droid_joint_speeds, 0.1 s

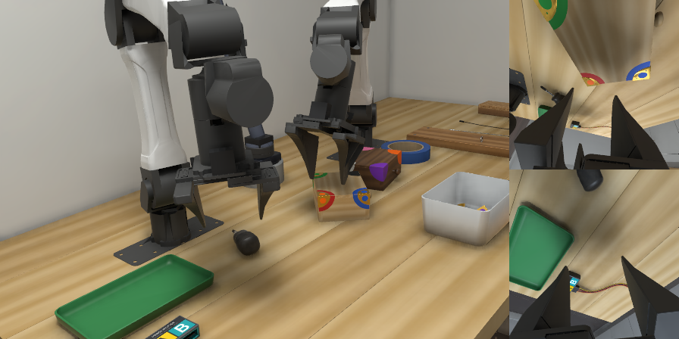R joints -17 -9 114 70 89 25, 267 -342 114, 8 0 -100, 67 74 5, 75. L joints 63 21 89 47 82 -13, 238 -79 84, 5 -41 -91, 98 21 -4, 57. Camera 757 -789 407, -66 67 -33, 73 68 -7

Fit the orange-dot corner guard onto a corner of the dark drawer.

[0.00, 0.00, 0.00, 0.00, 0.00, 0.00, 0.00, 0.00, -0.07, 0.29, -0.32, -0.30, -0.63, 0.25]
